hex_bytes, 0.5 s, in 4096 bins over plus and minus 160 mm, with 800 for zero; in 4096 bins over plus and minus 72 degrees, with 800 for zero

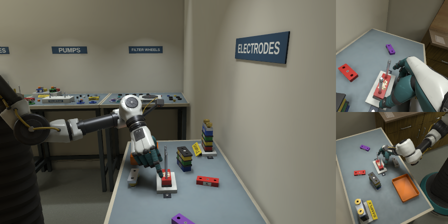R -28 362 688, 44 90 3, 5 0 -100, 62, tips 15 -5 125, 15 99 125, 6 44 74, -10 40 66, -22 39 60. Base. Camera 432, 0 26 97, 100 0 0

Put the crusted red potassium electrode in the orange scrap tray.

7F97FF9968008008005AD800800800800800800800800800800800800800800800800800800
